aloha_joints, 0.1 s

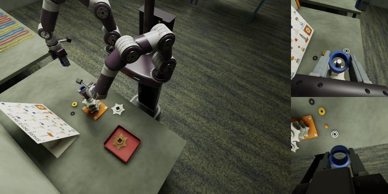R joints 38 9 25 109 1 37 -37, 325 -395 315, 0 1 -100, -3 -100 -1, 47. L joints -27 14 66 68 -90 -48 -139, 390 -165 276, -2 -82 -57, -100 2 0, 47. Torso joints 802. Base. Camera 585 408 1001, -45 -27 -85, -57 82 4
[-0.470, 0.238, 1.152, 1.184, -1.578, -0.839, -2.428, 0.50, 0.665, 0.161, 0.435, 1.897, 0.012, 0.649, -0.646, 0.50, 0.802, 0.000, 0.000, 0.000]

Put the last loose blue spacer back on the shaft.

[-0.469, 0.297, 1.179, 1.137, -1.540, -0.837, -2.481, 0.39, 0.665, 0.161, 0.435, 1.897, 0.011, 0.649, -0.646, 0.39, 0.802, 0.000, 0.000, 0.000]
